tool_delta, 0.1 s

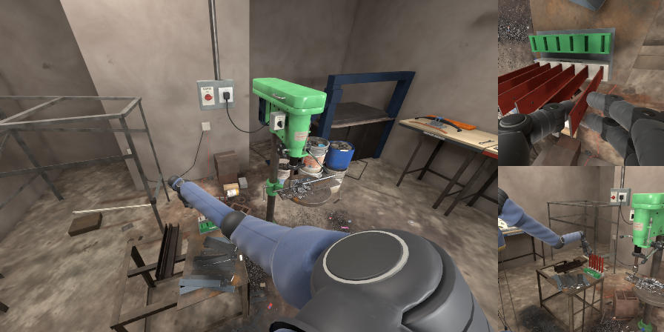R -348 882 931, 25 91 33, -92 33 -23, 12, tips 0 -18 177, 15 17 178, -15 17 178. Base. Head -45 32. Camera 1083, 0 53 85, 100 0 0

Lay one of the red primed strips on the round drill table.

R500500500500500500499t500502500i500498500m500498500 B500500500 E501500
